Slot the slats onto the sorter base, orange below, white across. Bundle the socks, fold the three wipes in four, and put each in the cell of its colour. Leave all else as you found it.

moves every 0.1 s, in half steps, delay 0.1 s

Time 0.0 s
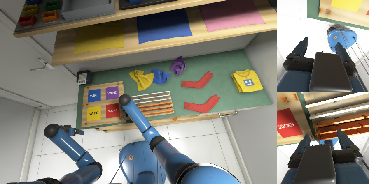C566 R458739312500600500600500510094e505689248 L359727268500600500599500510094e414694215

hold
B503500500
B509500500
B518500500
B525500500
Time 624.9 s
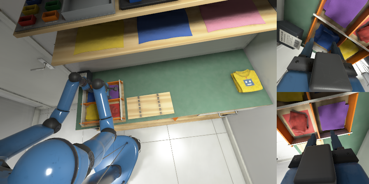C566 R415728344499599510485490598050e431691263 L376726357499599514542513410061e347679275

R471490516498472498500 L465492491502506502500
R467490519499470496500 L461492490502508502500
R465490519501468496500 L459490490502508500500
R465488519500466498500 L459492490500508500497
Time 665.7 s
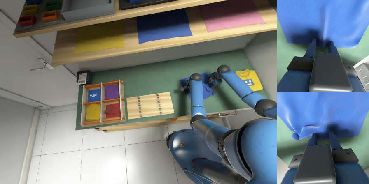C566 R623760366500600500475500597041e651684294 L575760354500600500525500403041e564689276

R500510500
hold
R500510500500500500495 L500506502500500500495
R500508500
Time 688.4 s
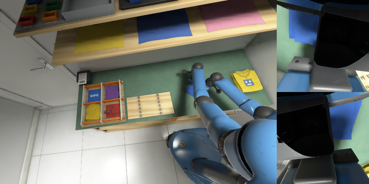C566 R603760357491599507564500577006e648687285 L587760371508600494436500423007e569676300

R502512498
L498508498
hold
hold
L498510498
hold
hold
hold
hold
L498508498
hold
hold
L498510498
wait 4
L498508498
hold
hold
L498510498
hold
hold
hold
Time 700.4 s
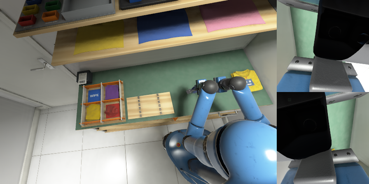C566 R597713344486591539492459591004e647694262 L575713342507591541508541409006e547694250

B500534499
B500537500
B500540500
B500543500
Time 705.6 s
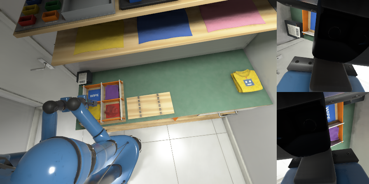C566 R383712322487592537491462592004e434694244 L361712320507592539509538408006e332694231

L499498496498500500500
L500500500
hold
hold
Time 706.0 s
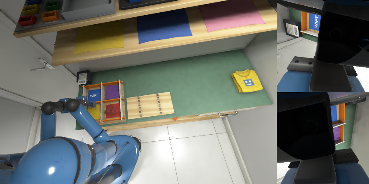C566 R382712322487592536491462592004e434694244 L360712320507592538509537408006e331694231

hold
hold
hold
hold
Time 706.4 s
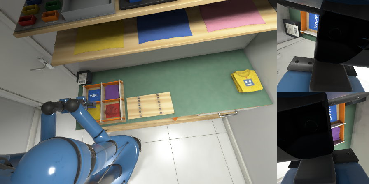C566 R382712321487592536491462592004e434694244 L360712319507592538509537408006e332694231

hold
hold
R500502500 L500502498
R500514500e500514500 L500512498e500514500
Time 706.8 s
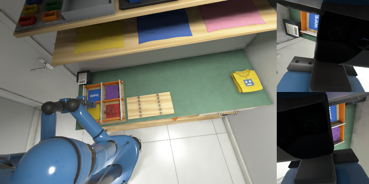C566 R382712322487592536491462592004e434694244 L360712319507592538509537408006e331694230

R500530500e500532500 L500530500e500532500
R500542500e502542498 L500544500e500542500
R500548500e503542496 L500548500e498542498
R500548500e503542496 L500548500e498540498
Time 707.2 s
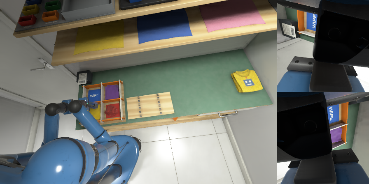C566 R382721321487592536491462592004e434702243 L360721319507592538509537408006e331702230

R500538500e500540500 L500538500e500540500
R500524500e497538506 L500524500e503538507
R500508500
hold
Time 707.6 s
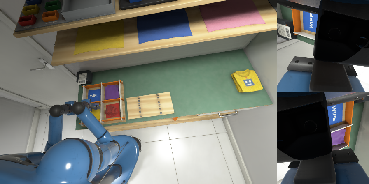C566 R382727322486592536491462592004e434709244 L360727319507592538509537408006e332710231

hold
hold
hold
hold
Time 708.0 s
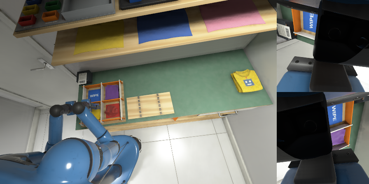C566 R382727322487592536491462592004e434709244 L360726319507592538509537408006e332709231

R499500506498500500500 L499500506498500500500
R500500514496500499500 L500500516496500499500
R500502526494500501500 L498502526494500499500
R499502534492500501500 L497502534492500501500
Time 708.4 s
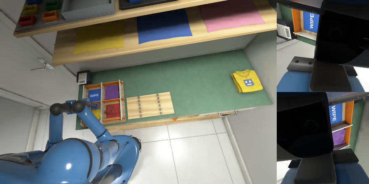C566 R382727326486593533492466594004e432708247 L360727323508593535509534406006e333709235

R496502540490498499500 L498502540490500500500
R495504544488498498500 L497502544488500498500
R497506546488500498500 L497506546488500498500
R497510544488500498500 L495510546488500500500
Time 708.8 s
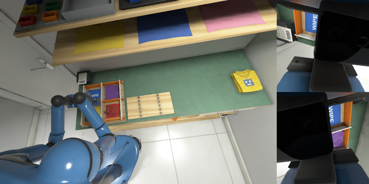C566 R381728335487596524491475596004e426706258 L359728333508596526509525404006e336708247

R496514542486500500500 L496514542486500500500
R496518540482500499500 L496518540484500498500
R498522538482500499500 L498524538482500497500
R497526536482500497500 L496526538482500499500
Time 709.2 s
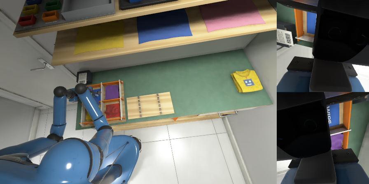C566 R381732343488598513491486599004e422702269 L359732341509598515509514401006e338704260

R497530536484500498500 L497528536484500500500
R497530534486500500500 L497530534484500498500
R499530534486500500500 L497530532486500498500
R497532534486500498500 L497532532486500498495
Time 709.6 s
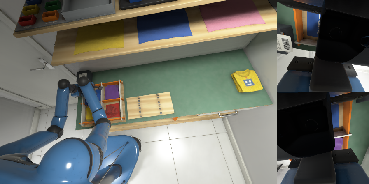C566 R380740352489599499491500600004e419696280 L358740350511599501509500400005e338699271

R497534532486500498500 L497534532486500500500
R497534532486500498500 L497534532488500500500
R497532532488500500500 L497532532488500498500
R497532530488500500500 L497532532488500498500
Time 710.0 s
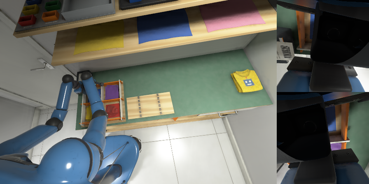C566 R379748359490599488491511599004e416688291 L357748357511599490509489401004e339692282

R498530526490500499500 L498530528490500499500
R498526524492500499500 L498524524492500499500
R499518518494500499500 L499518518494500499500
R498510512496500499500 L498512512496500499500
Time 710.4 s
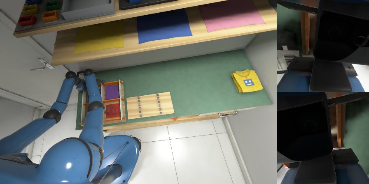C566 R379753364491598482491517598004e413677302 L357753362512598484509483402004e339684292

R499506504
hold
hold
hold
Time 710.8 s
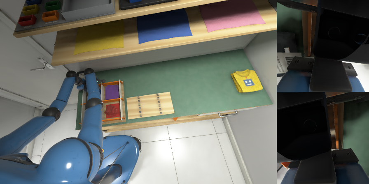C566 R379754364491598482491517598004e412675304 L357753362512598484509483402004e339683294

R500500500500500500515 L500500500500500500515
R500500500
hold
hold
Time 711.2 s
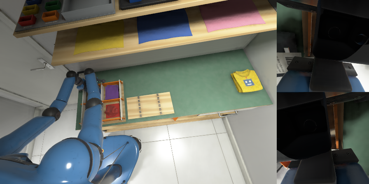C566 R379754365491598482491517598011e412675303 L357754362512598484509483402016e339683294

hold
hold
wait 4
R499488504 L499488504
R499476508502500500503 L499476508502500500503
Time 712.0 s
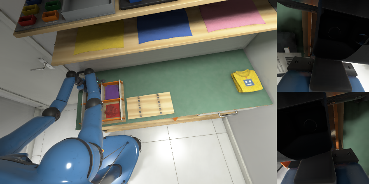C566 R379753365491598482491517598019e412675304 L357753363512598484509483402019e339683294

R501460508508500501500 L497460508508500501500
R505448507512500502511 L495448505512500502510
R506444499514500500500 L494442497514500502500
R508444489518500501517 L494444489518500503525
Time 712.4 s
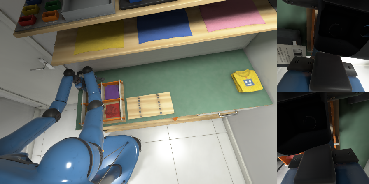C566 R379744367490599488491511599030e415682298 L356744364511599491509490401024e339687289

R511448479520500503500 L493450479520500501500
R514452476518500503507 L492454472518500501507
R511464479514500500500 L493464477514500502500
R508476485510500500500 L496476485510500501500
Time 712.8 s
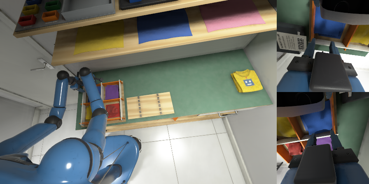C566 R382732362489599504491495599050e418691288 L354732359510599506509505401050e338694279

R503490492 L499490494
R500498498 L498498498
hold
L500500500
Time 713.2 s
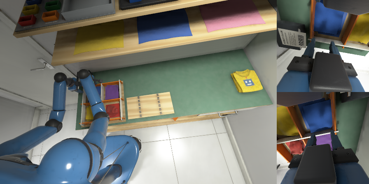C566 R382731361489599506491493599050e418692286 L354731358510599508509507401050e338695278

R502498498500500500503 L500498498500498500503
R508494489502504500500 L501494490502496500500
R515490480506508499507 L503490478506494503507
R523484467509512497500 L505482464510488503500
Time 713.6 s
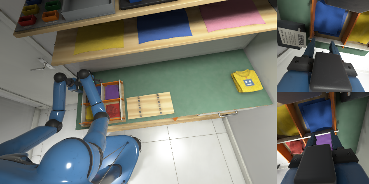C566 R383730360489599507493492599052e420694283 L354730357509599509511508401050e338697275

R531476456510516498506 L507476453512484504512
R537470445514520498500 L508472445511482506500
R542468440517522496507 L509470439513478506506
R546470438517524496500 L512470435515478506500
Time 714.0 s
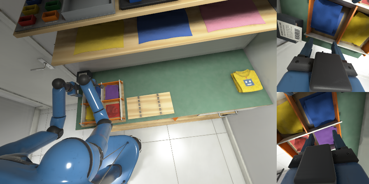C566 R391724349492598518506482598070e424702270 L355724346504598519523518404070e339703263

R548472438514524498503 L514472435516478504503
R545476442514524502500 L515476440516476500500
R542480448515524508504 L518480446517476494504
R544482450516526513500 L522482449518476491500
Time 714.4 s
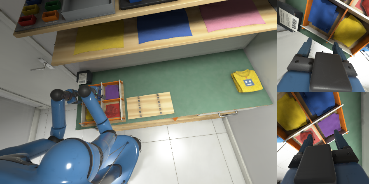C566 R402718335496594533526470592078e431707255 L359718331498594534542531415077e338707249

R546484448516526513503 L522482447516474488503
R546484448515526510500 L524484447518474491500
R544484450515524510500 L524484447518476491503
R541486456515522510500 L521486453516478490500
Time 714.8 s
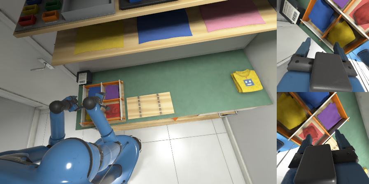C566 R411715325495590543544463582081e439709238 L364714321497590544558538428083e335709236

R534488461513520510504 L516488460513482492500
R527490470509514507500 L512490472509486495500
R519494481505510505500 L509494481507490497500
R509498491 L505498491
